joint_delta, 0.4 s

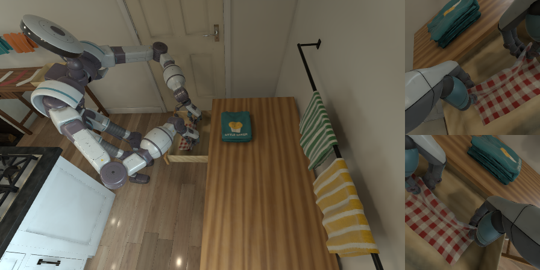R joints 87 43 -81 105 48 -72 59, 682 -114 746, -28 -3 -96, 95 11 -28, 2, tips 20 49 151, 30 71 154, 6 71 154. L joints 95 40 -91 104 49 -69 64, 684 78 747, -27 4 -96, -95 13 27, 1, tips 23 -50 151, 30 -71 154, 6 -72 153. Torso joints 436. Base. Camera 958 -869 1886, -14 58 -81, 99 7 -12

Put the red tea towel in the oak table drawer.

R500469491423523527461498t503511496i499491496m500496498 L493470496425523523461499t501489496i499509497m500504499 T501 B500500500
